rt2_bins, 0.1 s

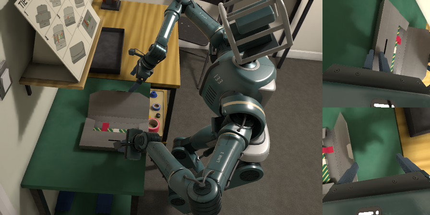R 460 -126 92, 48 1 -88, 10 -99 4, 109. L 442 209 35, 53 -37 -77, 7 -88 47, 16. Base. Camera 311 911 989, 0 -71 -71, -99 -10 10

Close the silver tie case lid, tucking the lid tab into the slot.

0 126 137 136 128 128 128 0 128 128 128 128 128 128 220 128 128 128
